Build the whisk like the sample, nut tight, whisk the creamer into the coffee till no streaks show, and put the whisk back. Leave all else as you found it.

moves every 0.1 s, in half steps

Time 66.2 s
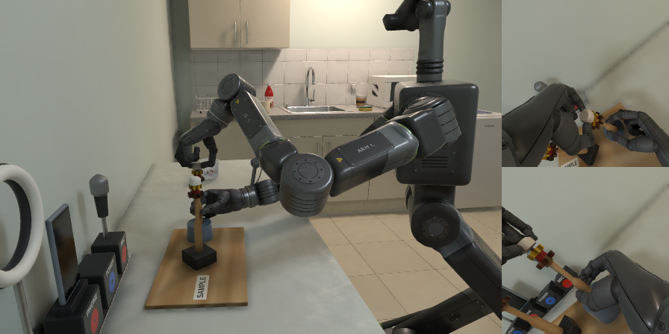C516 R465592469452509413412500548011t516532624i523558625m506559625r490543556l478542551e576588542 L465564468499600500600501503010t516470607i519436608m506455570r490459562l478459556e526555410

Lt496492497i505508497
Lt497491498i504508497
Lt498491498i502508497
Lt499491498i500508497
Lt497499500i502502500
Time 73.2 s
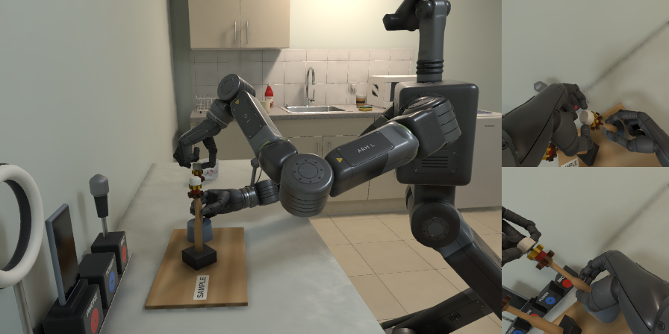C516 R465592469452509413412500548011t516532624i524558625m507559625r490543556l478542551e576588542 L465564468499600500600501503015t514473607i521432608m506455570r490459562l478459556e526555410

Lt505497499i496504499
Lt502494498i500508498
Lt500492498i501509498
Lt498493499
Li502506499
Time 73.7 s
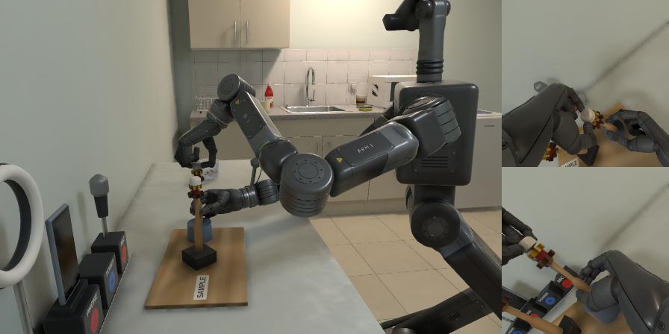C516 R465592470452509413412500548011t516532624i524559625m507559625r490543556l478542551e576588542 L465564468499600500600501503010t518471606i518437607m506455570r490459562l478459556e526555410

Lt497494498i502506498
Lt497494498i504506498
Lt496493497i504507497
Lt496492498i505507497
Lt496491498i503508497
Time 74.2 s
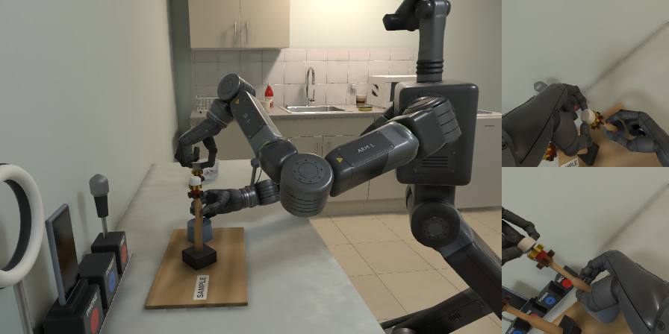C516 R465592469452509413412500548011t516532624i524558625m507559625r490543556l478542551e576588542 L465564468499600500600501503008t511470607i524437608m506455570r490459562l478459556e526555410

Lt498491498i502508497
Lt500492498i500508497
Lt498500500i503500500
Lt497503500i503497500
Lt497504500i502496500
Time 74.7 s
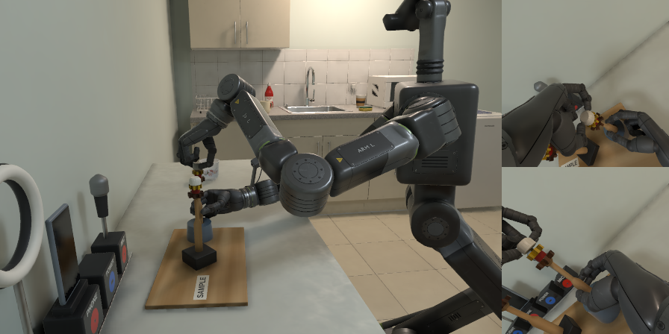C516 R466592469452509413412500548011t516532624i524558625m507559625r490543556l478542551e576588542 L465564468499600500600501503005t505467606i530439608m506455570r490459562l478459556e526555410

Lt502505500i498495500
L504498501t509505500i492495500
Lt514504500i488495500
Lt512502500i489498500
Lt507499499i494502499
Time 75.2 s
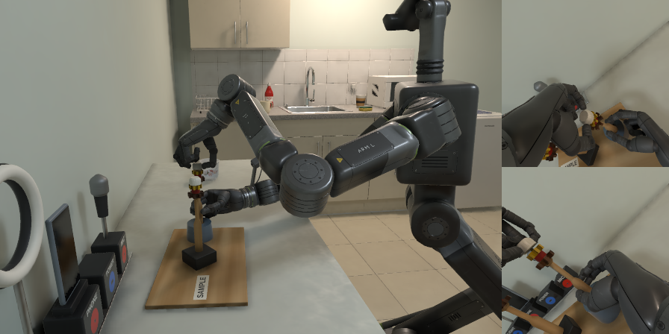C516 R466592469452509413412500548011t516532624i524558625m507559625r490543556l478542551e576588542 L465564468499600500600501503015t517474606i519432608m506455570r490459562l478459556e526555410

Lt503495499i499506499
Lt500492499i501509498
Lt498493499i501508498
hold
Lt498494498i502506498
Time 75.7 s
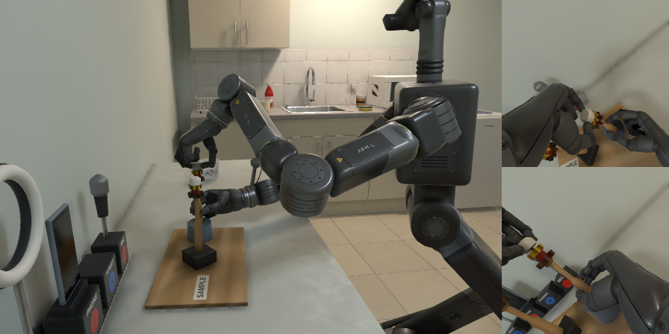C516 R465592469452509413412500548011t516532624i524558625m507559625r490543556l478542551e576588542 L465564468499600500600501503010t518471607i518437608m506455570r490459562l478459556e526555410

L501498502t497494498i503506498
Lt496493498i505507498
Lt495492498
Lt496491498i504508497
Lt497491498i502508497
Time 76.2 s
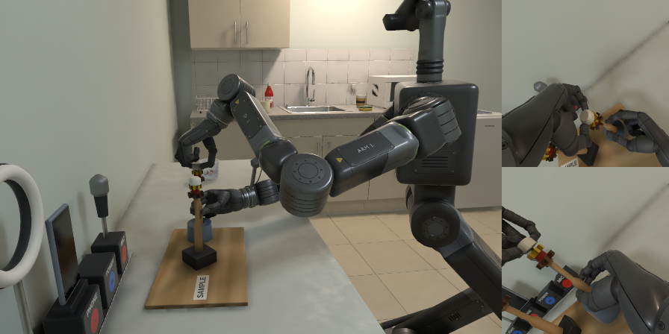C516 R465592469452509413412500548011t516532624i524558625m507559625r490543556l478542551e576588542 L465564468499600500600501503008t510469607i525438608m506455570r490459562l478459556e526555410

Lt499491498i501508497
Lt498499500i503502499
Lt497502500i503498500
Lt497503500i503497500
Lt500503500i500496500
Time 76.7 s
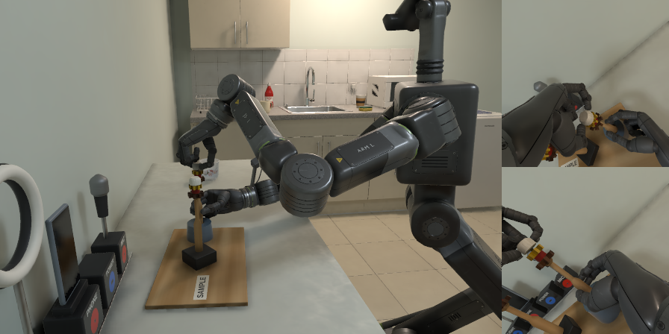C516 R466592469452509413412500548011t516532624i524558625m507559625r490543556l478542551e576588542 L465564468499600500600501503007t504469607i531438608m506455570r490459562l478459556e526555410

Lt506504500i494495500
Lt512504500i489495500
Lt513503500i488496500
Lt509500499i492500499
Lt504497499i497505499
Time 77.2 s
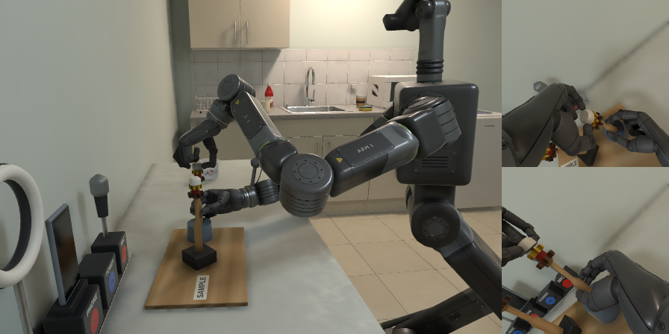C516 R465592469452509413412500548011t516532624i524558625m507559625r490543556l478542551e576588542 L465564468499600500600501503015t518474607i518432608m506455570r490459562l478459556e526555410

Lt501493498i500509498
Rt503521493 Lt500492498i501509498
Lt499494499i501506498
Lt498494499i502506498
Lt497494498i503506497
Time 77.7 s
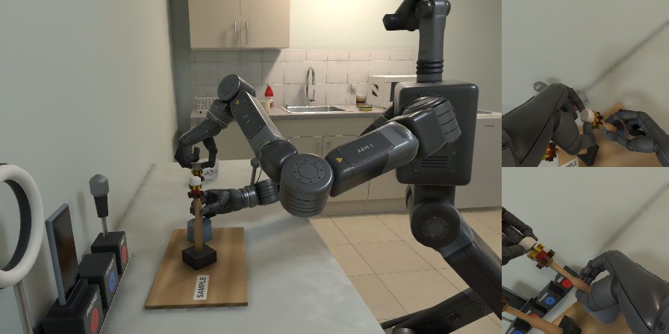C516 R465592470452509413412500548011t516532624i524559625m507559625r490543556l478542551e576588542 L465564468499600500600501503010t517471607i518436608m506455570r490459562l478459556e526555410

Lt496493498i504507498
Lt496493497i504507497
Lt496492498i504508497
Lt497491498i503508497
Lt498491498i501508497
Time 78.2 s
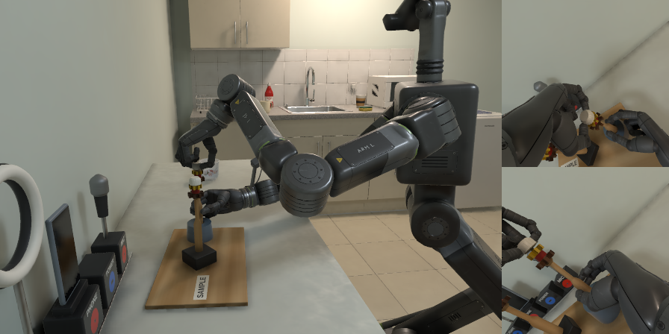C516 R465592469452509413412500548011t516532624i524558625m507559625r490543556l478542551e576588542 L465564468499600500600501503007t509469607i526438608m506455570r490459562l478459556e526555410

Lt500491498i500508497
Lt497500500i502500500
Lt497503500i503497500
Li502496500
Lt504504500i497495500
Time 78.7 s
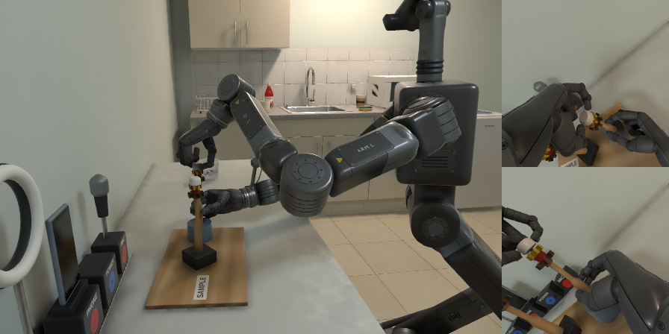C516 R466592469452509413412500548011t516532624i524558625m507559625r490543556l478542551e576588542 L465564468499600500600501503008t504469607i531438608m506455570r490459562l478459556e526555410

Lt510504500i491494500
Lt514504500i487495500
Lt511502500i490498500
Lt506498499i495503499
Lt502494499i500508498
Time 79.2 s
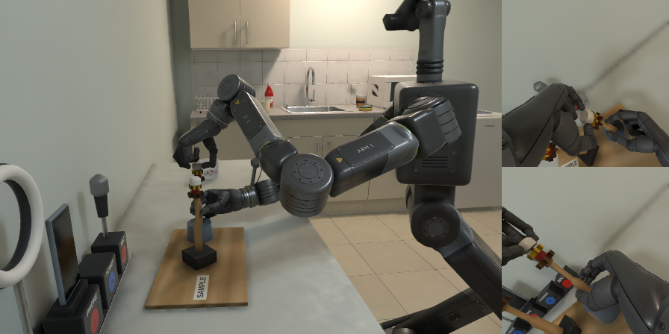C516 R465592469452509413412500548011t516532624i524558625m507559625r490543556l478542551e576588542 L465564468499600500600501503014t518473607i517432608m506455570r490459562l478459556e526555410

Lt501492498i502509498
Lt499493498i501507498
Lt498494498i501506498
Lt497494498i502506498
Lt496494498i503507498
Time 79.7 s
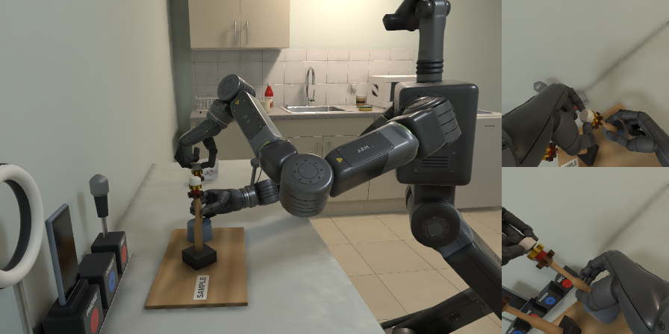C516 R465592469452509413412500548011t516532624i524558625m507559625r490543556l478542551e576588542 L465564468499600500600501503010t517471607i518436608m506455570r490459562l478459556e526555410

Lt496493498i504507497
Lt496492498i505508497
Lt496491498
Li502508497
Lt499491498i500508497
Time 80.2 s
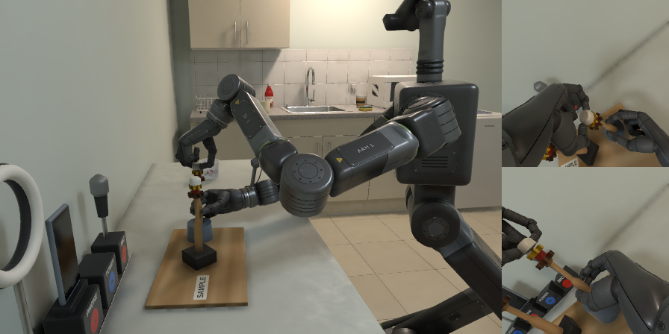C516 R465592469452509413412500548011t516532624i524558625m507559625r490543556l478542551e576588542 L465564468499600500600501503006t507468607i527439608m506455570r490459562l478459556e526555410

Lt498499500i503501500
Lt497502500i503498500
Lt497504500i502496500
Lt501504500i499495500
L504498501t508504500i494494500
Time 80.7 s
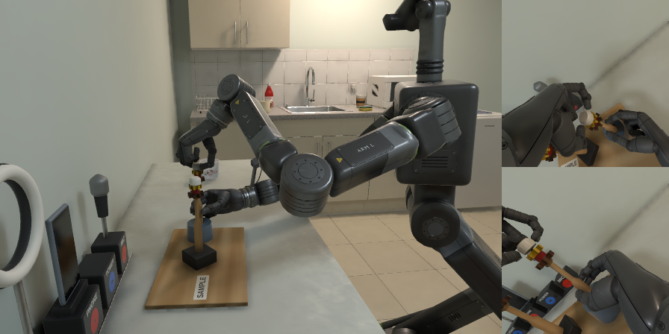C516 R466592469452509413412500548011t516532624i524558625m507559625r490543556l478542551e576588542 L465564468499600500600501503009t504470607i530436608m506455570r490459562l478459556e526555410

Lt513504500i488495500
Lt513503500i489497500
Lt508500499i493501499
Lt503496499i498506499
Lt501492498i501509498
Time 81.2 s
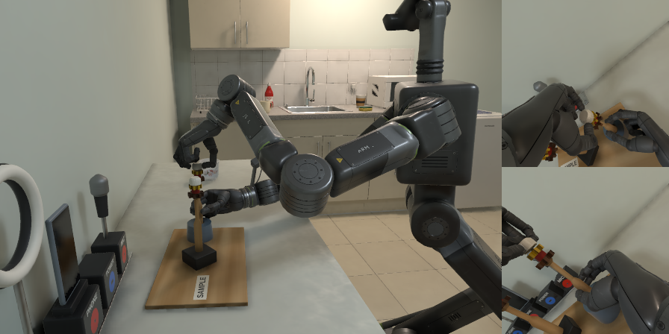C516 R465592469452509413412500548011t516532624i524558625m507559625r490543556l478542551e576588542 L465564468499600500600501503013t519473606i517434607m506455570r490459562l478459556e526555410

Lt499492499i502509498
Lt498494499
hold
Lt497494498i503506498
Lt496493497i504507497
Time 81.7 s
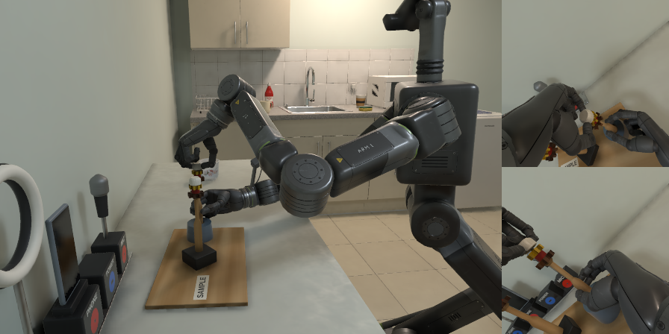C516 R465592469452509413412500548011t516532624i524558625m507559625r490543556l478542551e576588542 L465564468499600500600501503010t516471607i519436608m506455570r490459562l478459556e526555410

Lt495492497i504507497
Lt496492498i503508497
Lt497491498i502509497
Lt498491498
Lt497498500i502502500
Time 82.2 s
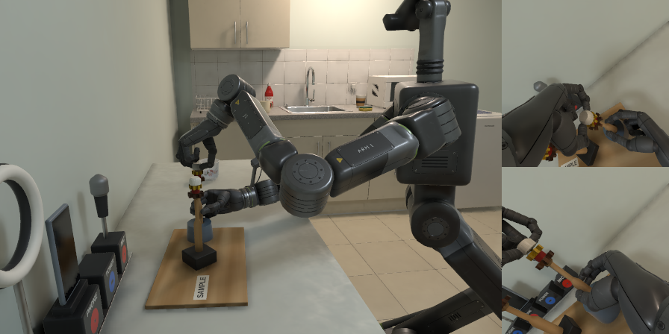C516 R465592469452509413412500548011t516532624i524558625m507559625r490543556l478542551e576588542 L465564468499600500600501503006t507468607i528439608m506455570r490459562l478459556e526555410

Lt497501500i503499500
Lt497503500i503497500
Lt499503500i501496500
Lt505504500i496495500
Lt511504500i490495500
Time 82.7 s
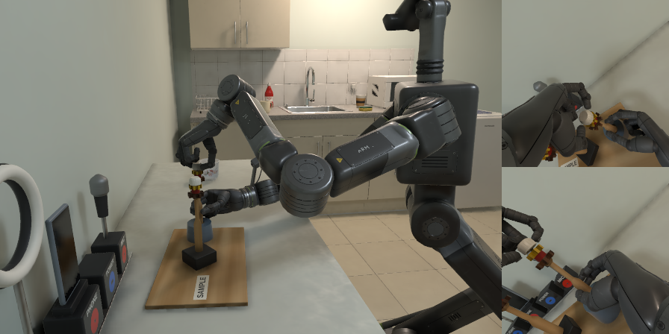C516 R466592469452509413412500548011t516532624i524558625m507559625r490543556l478542551e576588542 L465564468499600500600501503010t505471607i529435608m506455570r490459562l478459556e526555410

Lt514503500i488496500
Li491499499
Lt505497499i496504499
Lt501494498i500508498
Lt500492498i501509498
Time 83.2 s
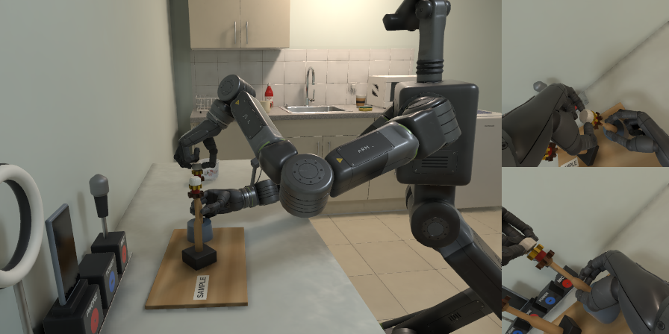C516 R465592469452509413412500548011t516532624i524558625m507559625r490543556l478542551e576588542 L465564468499600500600501503011t519472606i518435607m506455570r490459562l478459556e526555410

Lt499493498
Lt498494499i501506498
Lt497494498i503506498
Lt496493498i504507498
Lt496493498i505507498
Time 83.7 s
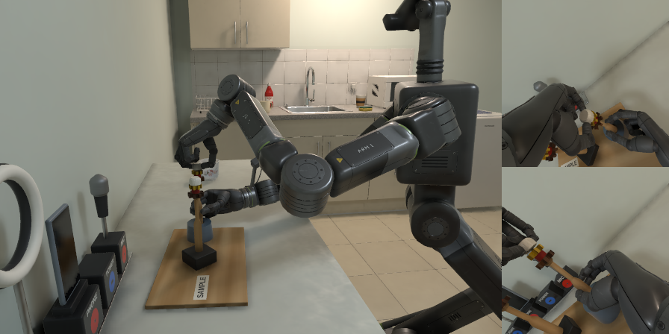C516 R465592469452509413412500548011t516532624i524558625m507559625r490543556l478542551e576588542 L465564468499600500600501503010t515471607i520436608m506455570r490459562l478459556e526555410

Lt496492498i504508497
Lt497491498i503508497
Lt498491498i502508497
Lt499491498i500508497
Lt497500500i502501500
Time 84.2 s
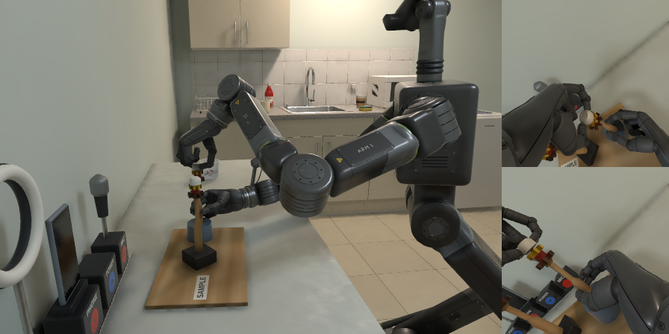C516 R465592469452509413412500548011t516532624i524558625m507559625r490543556l478542551e576588542 L465564468499600500600501503004t506467607i529440608m506455570r490459562l478459556e526555410

Lt496503500i502497500
Rt501521492 Lt498504500
Lt502504500i498495500
L502498501t509504500i492494500
Lt514504500i488495500
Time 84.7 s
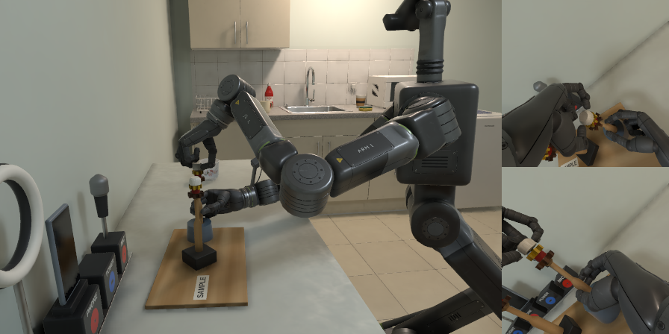C516 R466592469452509413412500548011t516532624i524558625m507559625r490543556l478542551e576588542 L465564468499600500600501503012t507472607i527434608m506455570r490459562l478459556e526555410

Lt513502500i490498500
Lt507499499i494502499
Lt502495499i499507499
Lt500492498i501509498
Lt499493498
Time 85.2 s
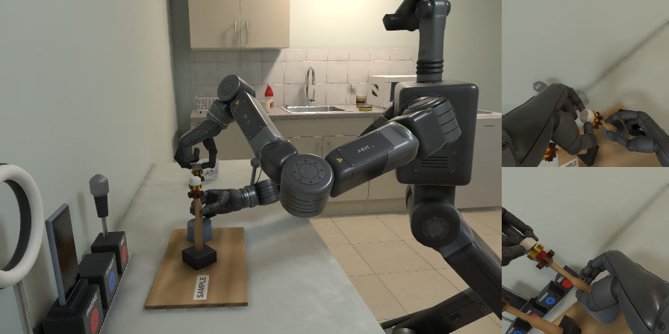C516 R465592469452509413412500548011t516532624i524558625m507559625r490543556l478542551e576588542 L465564468499600500600501503010t519471606i518436608m506455570r490459562l478459556e526555410

Lt498494499i501506498
Lt497494498i502506497
Lt496494498i503506497
Lt496493497i504507497
Lt496492498i504507497
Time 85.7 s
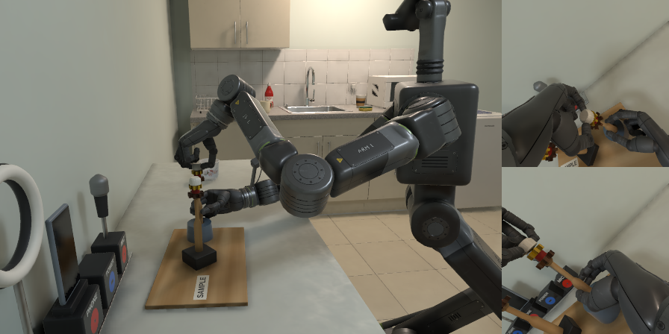C516 R465592469452509413412500548011t516532624i524558625m507559625r490543556l478542551e576588542 L465564468499600500600501503009t514470607i521436608m506455570r490459562l478459556e526555410

Lt496491498i504508497
Li503509497
Lt499491498
Lt498498500i503502500
Lt497501500i503498500
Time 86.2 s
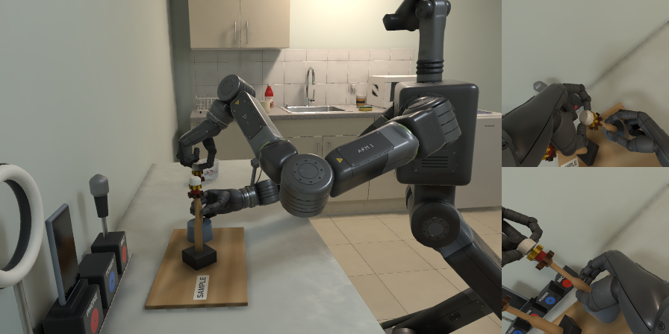C516 R465592469452509413412500548011t516532624i524558625m507559625r490543556l478542551e576588542 L465564468499600500600501503004t506467607i529440608m506455570r490459562l478459556e526555410

Lt497503500i503496500
Lt500504500i500496500
Lt506504500i494495500
Lt512504500i488495500
Lt514503500i488496500
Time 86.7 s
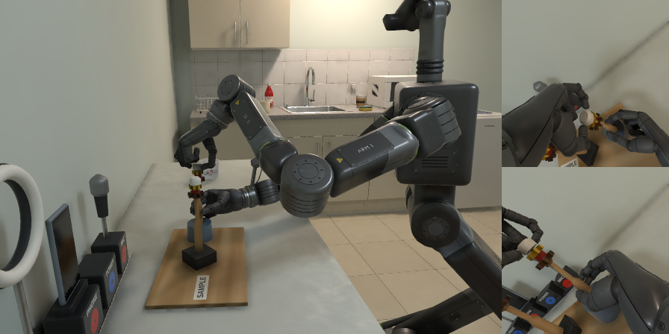C516 R466592469452509413412500548011t516532624i524558625m507559625r490543556l478542551e576588542 L465564468499600500600501503013t510472607i525433608m506455570r490459562l478459556e526555410

Lt509501499i492500499
Lt504497499i497505499
Lt501493498i501509498
Lt500492498i501509498
Lt498493499
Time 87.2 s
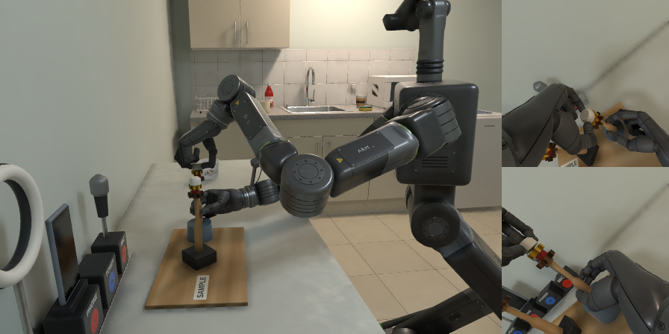C516 R465592470452509413412500548011t516532624i524559625m507559625r490543556l478542551e576588542 L465564468499600500600501503010t519471606i518437607m506455570r490459562l478459556e526555410

Li502506498
Lt497494498
Rt503521493 Lt496493498i504507498
Lt496493497i505507497
Lt496492498i504508497
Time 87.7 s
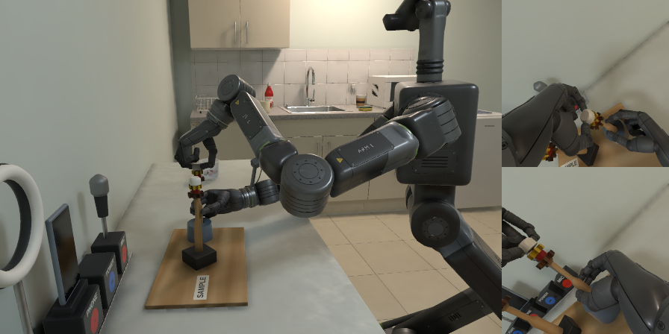C516 R465592469452509413412500548011t516532624i524558625m507559625r490543556l478542551e576588542 L465564468499600500600501503009t512470607i522437608m506455570r490459562l478459556e526555410

Lt497491498i503508497
Lt498491498i501508497
hold
Lt498501500i503500500
Lt497504500i503497500
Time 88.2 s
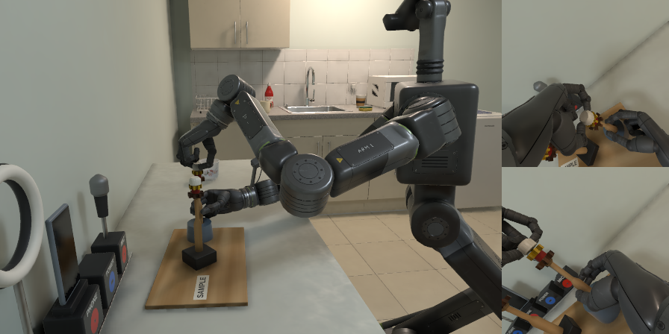C516 R466592469452509413412500548011t516532624i524558625m507559625r490543556l478542551e576588542 L465564468499600500600501503004t505466606i529440608m506455570r490459562l478459556e526555410

Lt498504500i502496500
Lt504504500i497495500
Lt510504500i491494500
Lt514504500i488495500
Lt511502500i490498500
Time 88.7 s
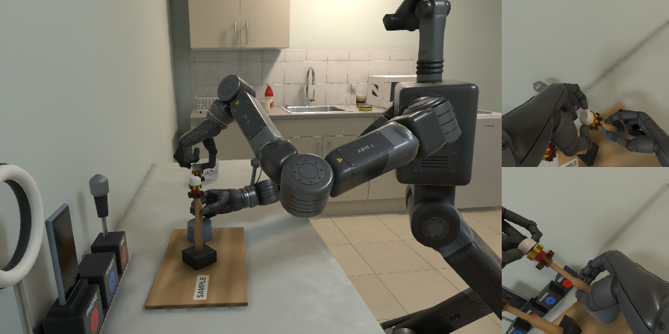C516 R465592469452509413412500548011t516532624i524558625m507559625r490543556l478542551e576588542 L465564468499600500600501503014t513473606i522432608m506455570r490459562l478459556e526555410

Lt506498500i495503499
Lt502494499i500508498
Lt500492498i501509498
Lt499493498i501507498
Lt498494498
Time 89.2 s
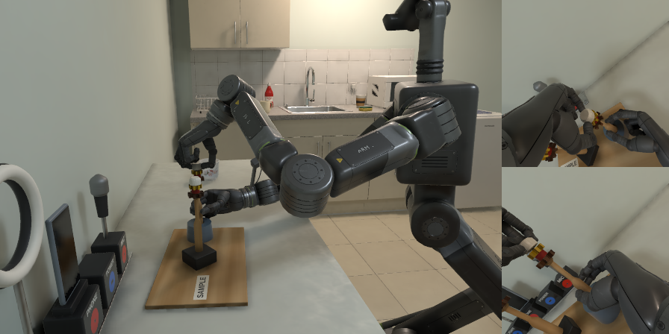C516 R465592470452509413412500548011t516532624i524559625m507559625r490543556l478542551e576588542 L465564468499600500600501503010t518471606i518437607m506455570r490459562l478459556e526555410

Lt497494498i502506498
Lt496494498i503506498
Lt496493498i505507498
Lt496492498i505507498
Lt496491498i504508498
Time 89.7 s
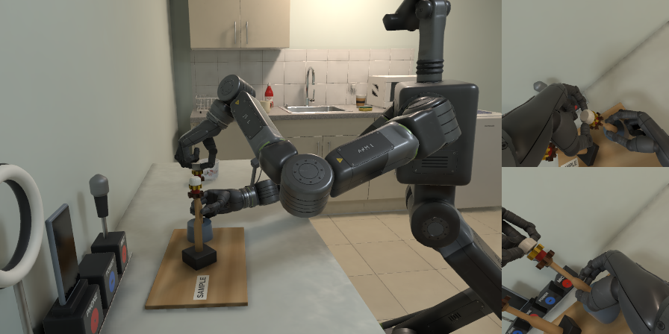C516 R465592469452509413412500548011t516532624i524558625m507559625r490543556l478542551e576588542 L465564468499600500600501503009t512470607i524437608m506455570r490459562l478459556e526555410

Li502508497
Lt499491498i500508497
Lt497499500i502501499
Lt497502500i503498500
Lt497504500i502496500
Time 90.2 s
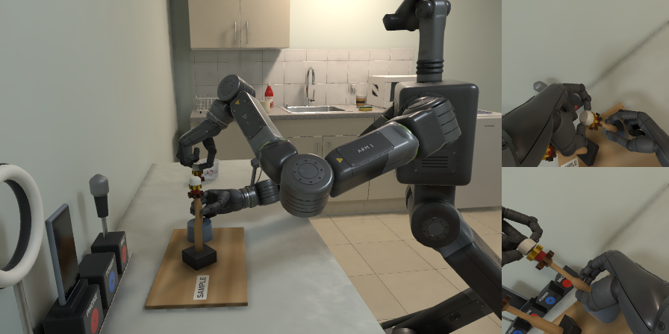C516 R466592469452509413412500548011t516532624i524558625m507559625r490543556l478542551e576588542 L465564468499600500600501503005t505468607i530439608m506455570r490459562l478459556e526555410

Lt501504500i499495500
L504498501t508504500i494495500
Lt513504500i488495500
Lt513503500i489497500
Lt508500499i493501499
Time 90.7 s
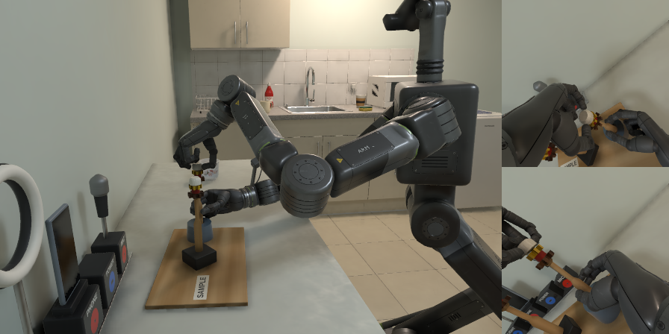C516 R466592469452509413412500548011t516532624i524558625m507559625r490543556l478542551e576588542 L465564468499600500600501503015t516474607i520432608m506455570r490459562l478459556e526555410

Lt503496499i498506499
Lt501492498i501509498
Lt499492498i502508498
Lt498494499i501506498
Li501506498
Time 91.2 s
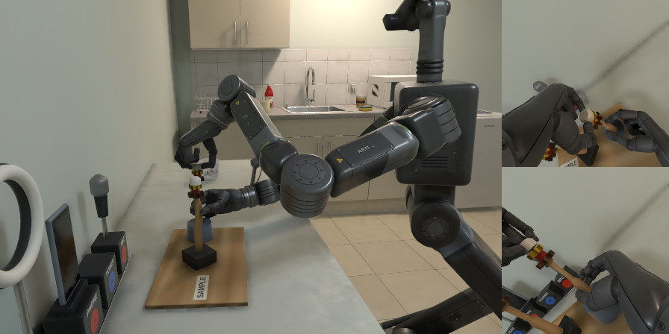C516 R465592469452509413412500548011t516532624i524558625m507559625r490543556l478542551e576588542 L465564468499600500600501503010t518471607i518436608m506455570r490459562l478459556e526555410

Lt497494498i503507497
Lt496493498i504507498
Lt495492498i505508498
Lt496492498i504508497
Lt497491498i503508497
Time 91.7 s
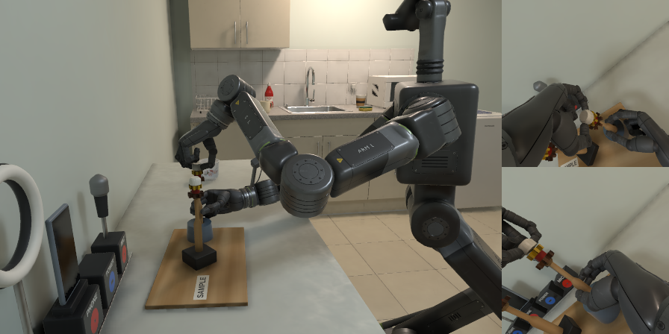C516 R465592469452509413412500548011t516532624i524558625m507559625r490543556l478542551e576588542 L465564468499600500600501503008t510469607i525438608m506455570r490459562l478459556e526555410

Li501508497
Lt497498500i502502500
Lt497501500i502499500
Lt496503500i502497500
Lt499503500i501496499
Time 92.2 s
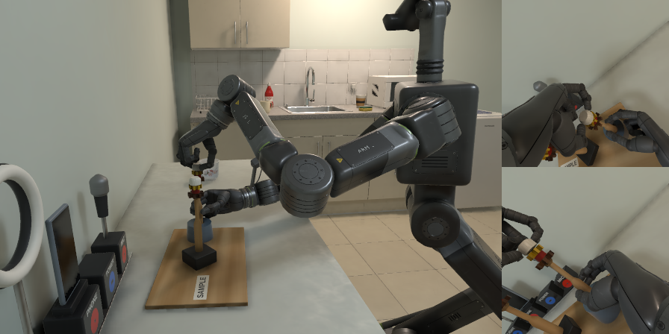C516 R466592469452509413412500548011t516532624i524558625m507559625r490543556l478542551e576588542 L465564468499600500600501503007t504468607i530438608m506455570r490459562l478459556e526555410

Lt505504500i496495500
Lt511504500i490495500
Lt514504500i488496500
Lt510501499i491499499
Lt505497499i496504499
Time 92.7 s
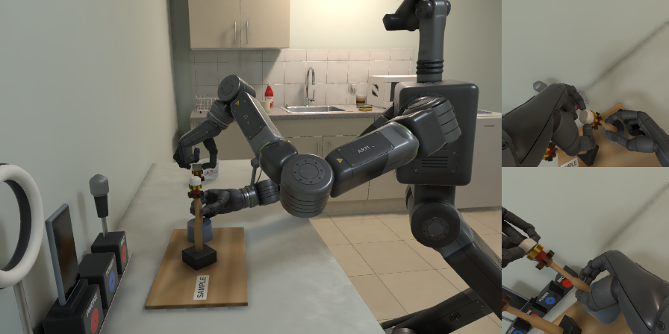C516 R465592469452509413412500548011t516532624i524558625m507559625r490543556l478542551e576588542 L465564468499600500600501503015t518474607i518432608m506455570r490459562l478459556e526555410

Lt501494498i500508498
Rt501521492m499490496 Lt500492498i501509498
Lt498494499
Lt498494499i502506498
Lt497494498
